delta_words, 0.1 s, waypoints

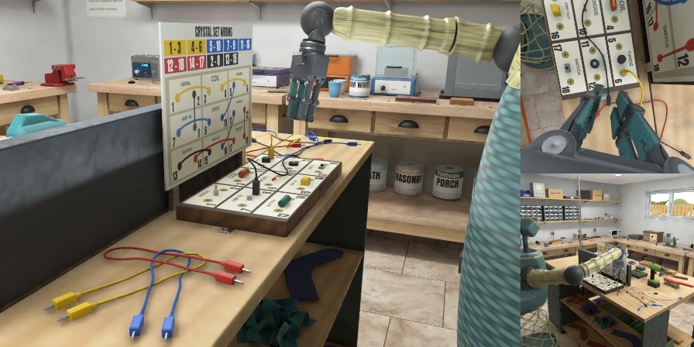R 104 197 1247, -16 97 -17, -68 1 73, 24. Base. Camera 1219, 0 27 96, 100 -2 0

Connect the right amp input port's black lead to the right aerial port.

R right 10 down 30 away 30 ccw 10 tipleft 1 open 1 B500500500
